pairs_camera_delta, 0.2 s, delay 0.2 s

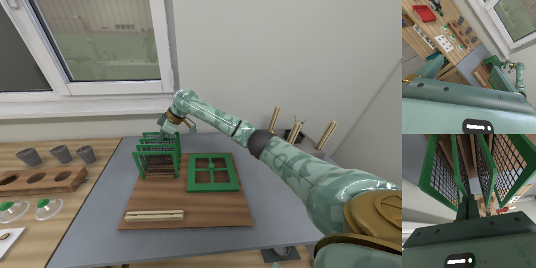R -173 23 596, -57 66 49, 2 61 -79, 3. L -413 155 -50, -29 -6 95, 74 -65 18, 110. Base. Head -35 35. Camera 522, 0 -82 -58

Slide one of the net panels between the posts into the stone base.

R: position x=+8 y=-24 z=-18 rotation rx=-0.2 ry=+0.0 rz=+0.0 grip=-3 | L: position x=+0 y=+0 z=+0 | base forward=+0 left=+0 turn_left=+0.0
